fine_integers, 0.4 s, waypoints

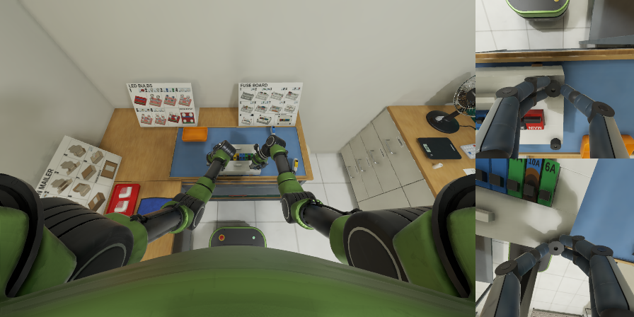R 515 -121 93, 1 -1 -100, 37 -93 2, 15, tips 0 -17 145, 12 15 146, -12 16 146. L 512 124 92, 0 -1 -100, 11 99 -1, 15, tips 0 16 144, 12 -15 146, -12 -16 146. Base. Head 0 63. Camera 97 1 1027, 45 0 -89, 0 -100 0
51456,-12104,9324,30731,5847,177,1512,0,-1655,14471,1151,1546,14607,-1152,1588,14551,51167,12350,9240,1707,31321,-180,1492,0,1614,14442,1152,-1546,14563,-1151,-1630,14616,0,0,0,6,10984

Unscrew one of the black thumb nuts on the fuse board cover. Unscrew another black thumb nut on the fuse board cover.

51381,-12252,9560,23505,20875,17,27,0,-452,14070,1151,750,14308,-1151,893,14354,51187,12351,9466,-14527,27795,76,0,0,413,13942,1152,-698,14265,-1151,-442,14222,6,-5,-4,17,10975
